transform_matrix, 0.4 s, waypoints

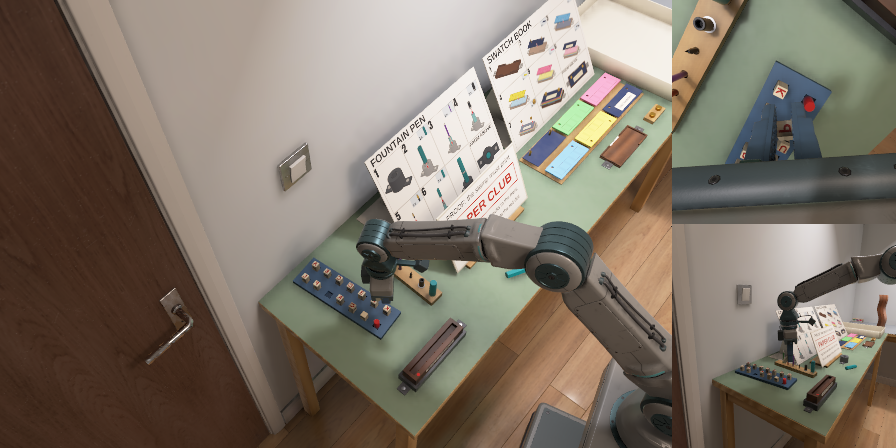R 665 -9 107, -7 -3 -100, -41 91 -1, 13. Base. Camera 350 627 1389, 33 -48 -81, -88 -47 -7
matrix: -0.912 -0.405 -0.065 0.665 -0.404 0.914 -0.035 -0.009 0.074 -0.005 -0.997 0.107; gripper: 0.013
base: 0.000 0.000 0.000

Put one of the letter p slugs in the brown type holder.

matrix: -0.976 0.154 -0.153 0.629 0.149 0.988 0.039 -0.012 0.157 0.015 -0.987 0.107; gripper: 0.000
